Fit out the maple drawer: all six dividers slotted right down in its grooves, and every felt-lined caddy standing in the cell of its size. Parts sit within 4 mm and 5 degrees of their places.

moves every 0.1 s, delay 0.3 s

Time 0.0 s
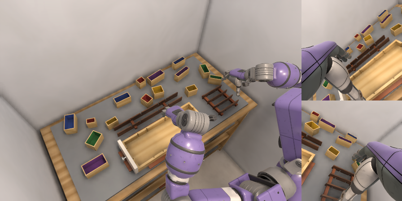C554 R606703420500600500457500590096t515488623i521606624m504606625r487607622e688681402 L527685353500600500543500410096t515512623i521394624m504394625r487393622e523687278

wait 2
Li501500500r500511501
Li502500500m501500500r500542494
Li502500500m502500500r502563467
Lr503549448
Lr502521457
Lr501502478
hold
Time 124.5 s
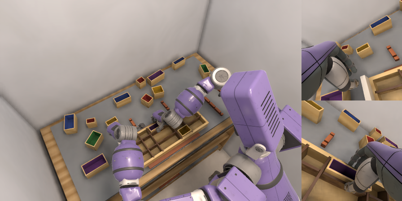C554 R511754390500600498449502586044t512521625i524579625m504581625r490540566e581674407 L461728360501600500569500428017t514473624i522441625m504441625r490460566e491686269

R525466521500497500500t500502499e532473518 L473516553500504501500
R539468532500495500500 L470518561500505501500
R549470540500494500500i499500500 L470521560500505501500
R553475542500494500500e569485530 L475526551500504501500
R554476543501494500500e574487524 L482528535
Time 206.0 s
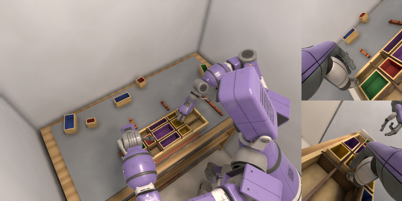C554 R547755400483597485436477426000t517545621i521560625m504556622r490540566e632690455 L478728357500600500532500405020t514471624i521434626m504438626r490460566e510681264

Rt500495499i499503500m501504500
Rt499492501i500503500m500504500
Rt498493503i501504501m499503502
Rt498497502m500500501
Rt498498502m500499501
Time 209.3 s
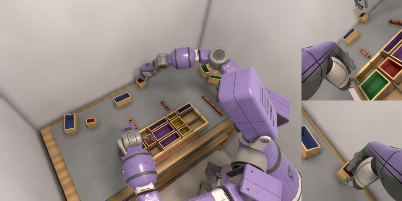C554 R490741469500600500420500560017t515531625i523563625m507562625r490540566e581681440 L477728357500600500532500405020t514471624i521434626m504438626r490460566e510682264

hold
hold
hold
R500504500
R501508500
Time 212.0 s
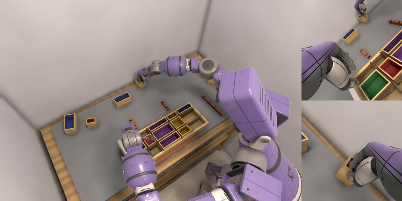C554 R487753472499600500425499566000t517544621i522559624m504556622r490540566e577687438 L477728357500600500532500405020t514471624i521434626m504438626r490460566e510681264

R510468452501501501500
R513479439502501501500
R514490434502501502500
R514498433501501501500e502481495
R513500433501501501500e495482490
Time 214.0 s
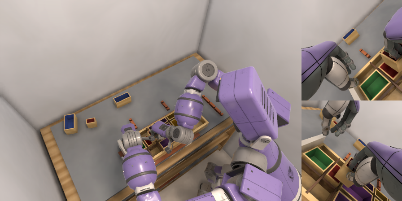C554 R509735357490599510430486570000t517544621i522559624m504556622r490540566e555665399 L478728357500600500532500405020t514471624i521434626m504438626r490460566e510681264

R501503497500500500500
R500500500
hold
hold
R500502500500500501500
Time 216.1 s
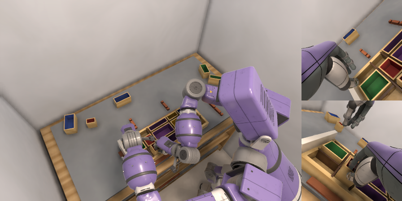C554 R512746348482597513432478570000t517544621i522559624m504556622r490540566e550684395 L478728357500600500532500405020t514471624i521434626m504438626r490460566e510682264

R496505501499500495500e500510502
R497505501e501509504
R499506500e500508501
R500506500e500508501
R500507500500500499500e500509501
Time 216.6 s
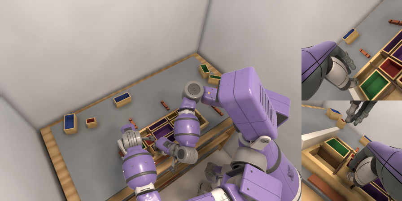C554 R511748348488599512431483571000t517544621i522559624m504556622r490540566e550689397 L478728357500600500532500405020t514471624i521434626m504438626r490460566e510681264

R499505500e501508502
R500506500e501509502
R500506500
R500506500
R499506500
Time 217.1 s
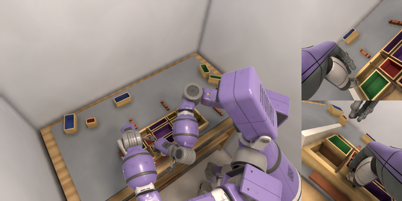C554 R511751348489599511431484571000t517544621i522559624m504556622r490540566e550694397 L478728357500600500532500405020t514471624i521434626m504438626r490460566e510681264

R500506500e501510502
R500506500499500499500
hold
hold
Rt501512495
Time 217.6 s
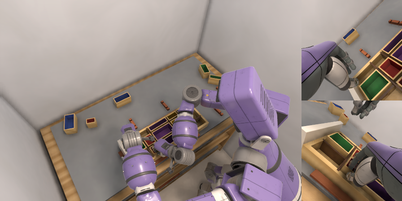C554 R511754349489599511431484571000t517544621i522559624m504556622r490540566e550698397 L478728357500600500532500405020t514471624i521434626m504438626r490460566e510681264

Ri499493498
Rt499498500i500503500m500504500
Rt499495500m501504500
Rt500497499i500503500m501504500
Rt500497498i499503499m501504499
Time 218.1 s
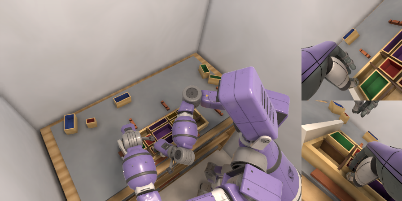C554 R511754349490599510431485571000t517544621i522560624m504557622r490540566e550698397 L478728357500600500532500405020t514471624i521434626m504438626r490460566e510681264

R500501500t501495499i500503500
Rt500492501i501503500m499504500
Rt499492503i501502500m499502501
Rt499495503
Rt500498502
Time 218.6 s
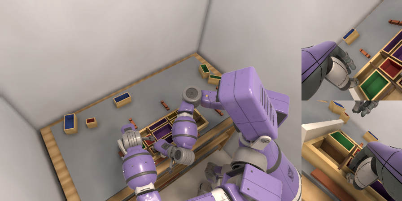C554 R510755349490599510431485571009t517540619i522565624m506563621r490540566e550698397 L478728357500600500532500405020t514471624i521434626m504438626r490460566e510681264

Rt500498503
Rt500497503
Rt499495503
Rt499492503
R500502500t499489502
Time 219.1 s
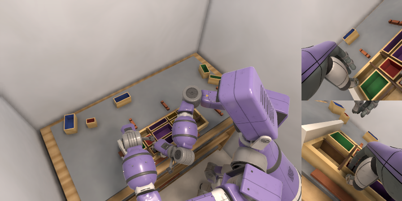C554 R510754348490599510431485571012t517539621i523566624m505565622r490540566e550698397 L478728357500600500532500405020t514471624i521434626m504438626r490460566e510681264

R500496500t499491501e500503499
R500487500t500493500e500500500
R500474500t499496500i499500501m500500501
R500465500t498499501i499499501m500498501
R500468500
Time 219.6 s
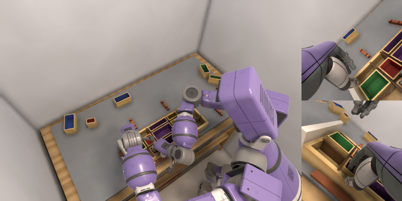C554 R510752348490599510431486571019t516531623i523566624m505565622r490540566e551698398 L477728357500600500532500405020t514471624i521434626m504438626r490460566e510681264

R500476500t498500501i499500501m499498501e500484501
R500487500
Rt499499500m500500501
hold
R500500500
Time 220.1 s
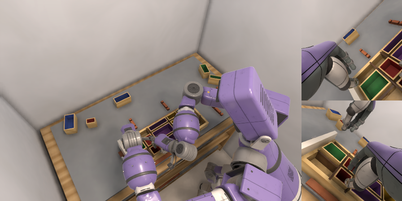C554 R510738348490599510431485571020t514530624i521566626m504563624r490540566e550691398 L478728357500600500532500405020t514471624i521434626m504438626r490460566e510681264

hold
B500500493
B500501480
B500501465
B499501451
B499501439
B499501430
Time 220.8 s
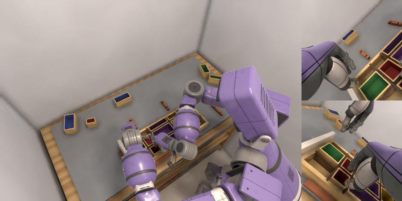C554 R511738352490599511433485573021t513529624i521566626m504563625r490540566e554691401 L479728362500600500529500404020t514471624i521434626m504438626r490460566e507681269

B500501425
B500501423
B500501425
B499501430
B499501436
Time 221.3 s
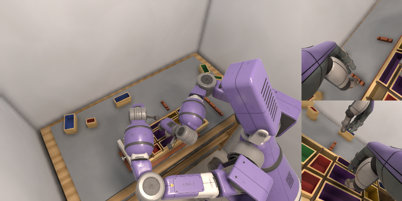C554 R521738376493599513452485587021t513529624i521566626m504563625r490540566e575691415 L491728393500600500506500400020t514471624i521434626m504438626r490460566e497681299

B499501448
B500500462
B500500478
hold
hold
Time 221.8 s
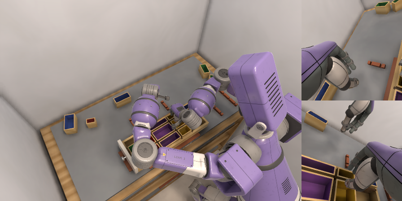C554 R535738397496599514473486595021t513529624i521566626m504563625r490540566e594691422 L510728420500600500484499401020t514471624i521434626m504438626r490460566e494681324

hold
hold
hold
R505500508500503500500t502500500i503499499m502501500
R510501518499507500500t502504499i502497499m502499500r500500499e510495509
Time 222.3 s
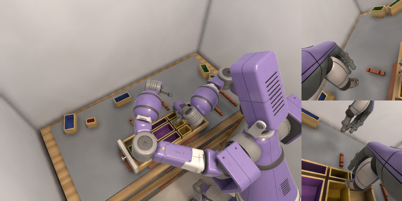C554 R536738399496599514475485596021t513529624i521566626m504563625r490540566e596691422 L512728422500600500481500402020t514471624i521434626m504438626r490460566e494681326

R518502531499512500500t501501500i502498500r500499500e517484515
R524502541498516500500t500503500m500499500r500500499e523471517
R529502549498519499500t501508498i500497499m500497499r500500498e528466518
R533501556498522500500t500500501i500499500m500500501r500500501e531460516 Le499500500
R534503558498523500500t500501500i500498500m500499500r500500501e532473515
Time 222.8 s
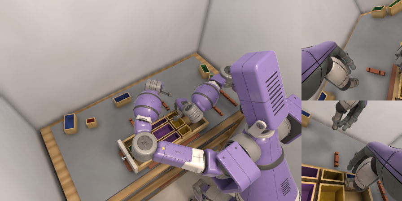C554 R542739407498599514486486598017t515531624i523564625m506563625r490540566e602685428 L512728422500600500481500402020t514471624i521434626m504438626r490460566e494681326

R533500557498522500500t499496502i500500501m500502501e531480513
R534503557497522500500t500497500m500501500e531489513
R535502558498523500500t500498500e532494513
R534503557498523500500t500499500e528502512
R533502557498522501500e526506511
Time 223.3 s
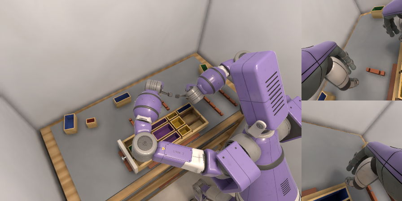C554 R559740436502600509524490596015t515532624i524562625m506562625r490540566e619672435 L512728422500600500481500402020t514471624i521434626m504438626r490460566e494682326

R534502559499522501500e526508510
R535504558499522501500e522509508
R535503557499523501500e517510506
R534502558499523502500e511508504
R534503557499522501500
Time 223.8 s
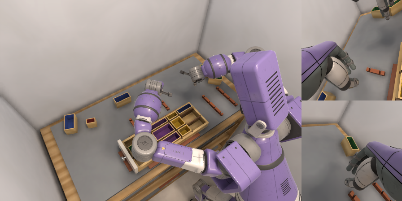C554 R577741465503600504560495580017t515531624i523563626m506563625r490540566e632674440 L512728422500600500481500402020t514471624i521434626m504438626r490460566e494682326

R533502557499522502500
R531506551500520501500
R526508544500517501500
R517510530501512501500
R509510517501507501500
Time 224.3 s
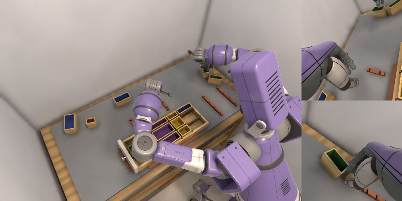C554 R594743494501600500587499549017t515531624i523563626m506563625r490540566e634681442 L512728422500600500481500402020t514471624i521434626m504438626r490460566e494682326

R503507507
hold
hold
R500500500
R500501501
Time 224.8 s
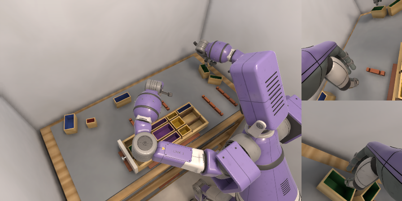C554 R601747505500600500594501535017t515531624i523563626m506563625r490540566e628687441 L512728422500600500481500402020t514471624i521434626m504438626r490460566e494682326

R499504501
R498508500
R499513500
R499516500
R499516500
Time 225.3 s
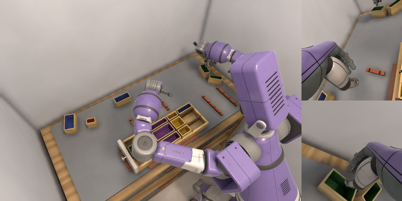C554 R601748505500600500593500536017t515531624i523563626m506563625r490540566e627688441 L512728422500600500481500402020t514471624i521434626m504438626r490460566e494682326

R499513500
R500508500
hold
hold
hold
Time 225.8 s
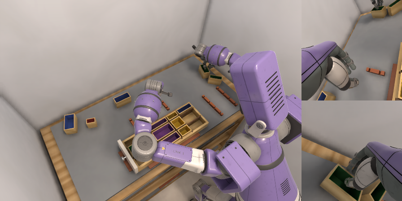C554 R601755505500600500593500536017t515531624i523563626m506563625r490540566e626692440 L512728422500600500481500402020t514471624i521434626m504438626r490460566e494682326

Rt501512498i498493498m499493497
Rt502515496
Rt503515496i498493498m499493497
Rt503515494i499493497m499493496
Rt503516492
Rt502516492m500493496
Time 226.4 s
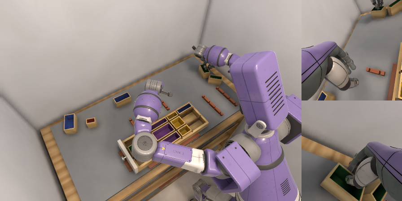C554 R601755505500600500593500536001t516541622i522558624m505557623r490540566e626692440 L512728422500600500481500402020t514471624i521434626m504438626r490460566e494682326

Rt502515493i500492497m500493496
hold
hold
R500492500
R500484500
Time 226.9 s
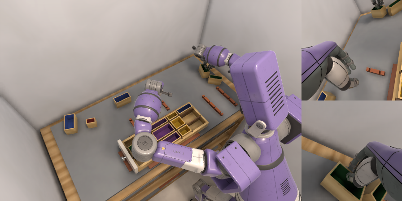C554 R601755505500600500593500536000t517543621i522558624m504555621r490540566e626692440 L512728422500600500481500402020t514471624i521434626m504438626r490460566e494682326

R500472500e503481501
R500464500
R500457500
R499457500
R500466500
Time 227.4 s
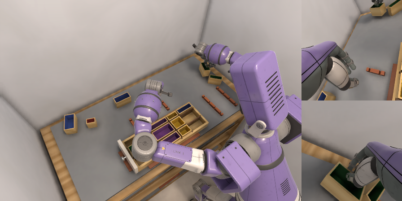C554 R601748505500600500593500536000t517543622i522558624m504555621r490540566e627686441 L512728423500600500481500402020t514471624i521434626m504438626r490460566e494682326

R500478499
R500489500
R500496500
hold
hold
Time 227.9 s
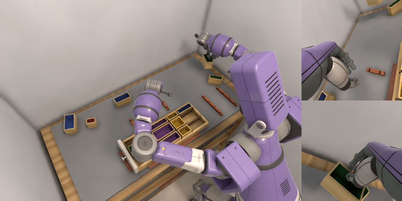C554 R601731505500600500593500536000t517543622i522558624m504555621r490540566e628679440 L512728422500600500481500402020t514471624i521434626m504438626r490460566e494682326

hold
B500503504
B500508511
B501514520
B501519527
B501524535
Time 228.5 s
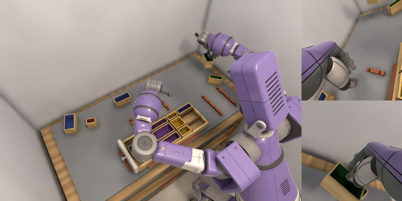C554 R599730505500600500593500536000t517543622i522558624m504555621r490540566e625679439 L511728422500600500482500402020t514471624i521434626m504438626r490460566e493682324

B500528540
B500532546
B500535550
B500537553
B500539555
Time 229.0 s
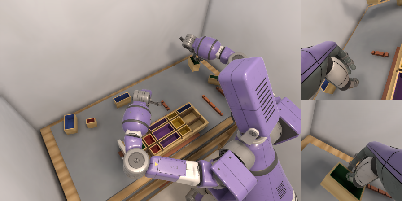C554 R569730495500600500588500547000t517543622i522558624m504555621r490540566e600679432 L491728402500600500493500400020t514471624i521434626m504438626r490460566e483682300

B500538554
B500539555
B500536552
B500533548
B501531545
